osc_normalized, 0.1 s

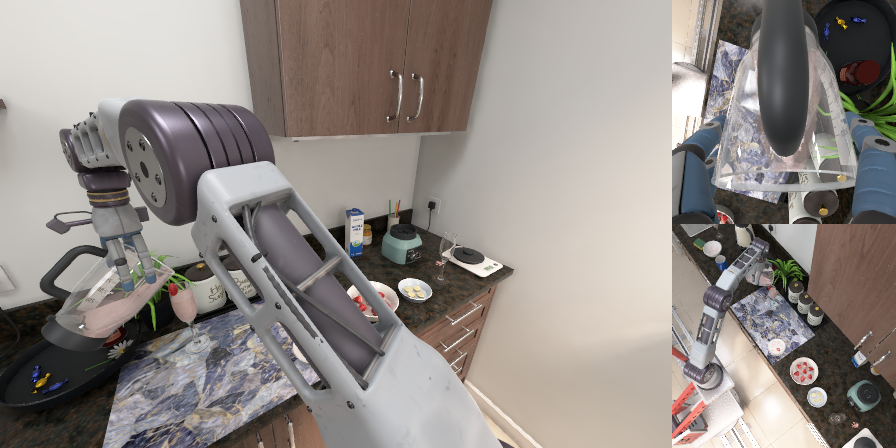R 844 303 310, -3 7 -100, 94 35 -1, 114, tips 18 -63 149, 18 67 148, -18 72 144, -18 -68 146. Base. Camera 232 142 611, 78 -48 -40, -52 -85 0

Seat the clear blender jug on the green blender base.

[0.000, 0.000, 0.000, 0.000, 0.000, 0.000, -0.58, 0.000, 0.000, 0.000, 0.000, 0.000, 0.000, 0.000, 0.000, 0.000, 0.000, 0.000, 0.000, 0.000, 0.000, 0.000]
